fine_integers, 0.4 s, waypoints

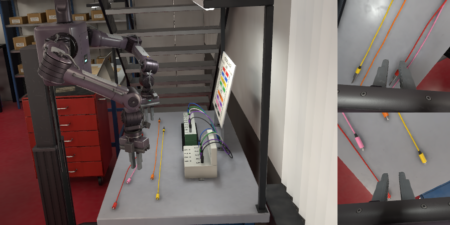R 383 -423 976, 1 1 -100, 89 -47 0, 19. L 405 123 980, 1 -2 -100, -91 -40 0, 19. Base. Camera 549 -1727 1630, -2 95 -32, 100 1 -5
38333,-42330,97614,-26860,-16230,-213,1877,40498,12292,97982,26246,-17092,228,1900,0,0,0

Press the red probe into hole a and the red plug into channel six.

32392,-46042,94745,-24756,-21658,3096,1877,36270,15304,94535,23851,-22821,-2913,1900,-11,3,0
